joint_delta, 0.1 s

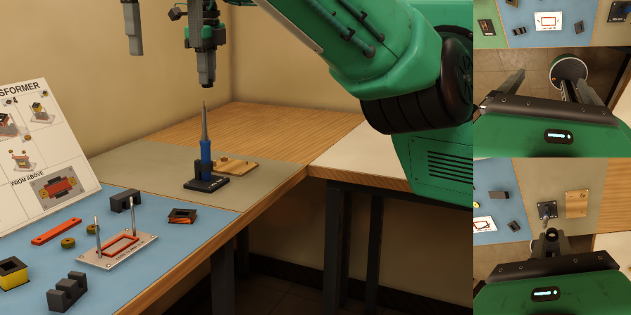R joints 105 9 -94 68 -76 94 -136, 667 12 261, 0 0 -100, 26 -97 0, 25. L joints -16 125 40 115 -51 92 -137, 437 331 383, 0 0 -100, 0 -100 0, 110. Torso joints 581. Base. Camera -176 873 466, 63 -71 -32, -76 -65 -2

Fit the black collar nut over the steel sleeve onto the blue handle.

R498481500492501497511475 L499502501499501500500500 B500500500
